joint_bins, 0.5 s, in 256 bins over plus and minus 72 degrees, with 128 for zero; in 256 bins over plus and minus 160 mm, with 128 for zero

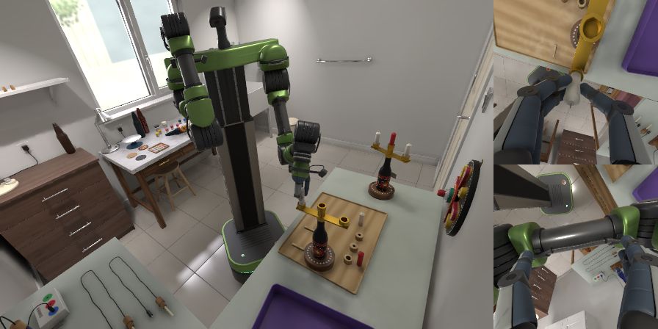R joints -5 78 127 -3 115 2, 276 -199 1448, 0 0 -100, 100 0 0, 126, tips 0 -75 146, 12 74 147, -12 74 147. L joints -11 33 105 20 -105 158, 608 90 1089, -5 4 -100, 72 -69 -6, 9, tips 0 13 144, 12 -14 146, -12 -13 146. Torso joints 643. Base. Camera 1209 -219 1662, -83 17 -53, 28 95 -13

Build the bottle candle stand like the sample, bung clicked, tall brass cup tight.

128 128 128 128 128 128 255 128 128 128 128 128 128 128 128 128 128 126 127 128 130 127 0 128 128 128 128 128 128 128 128 128 128 128 128 128
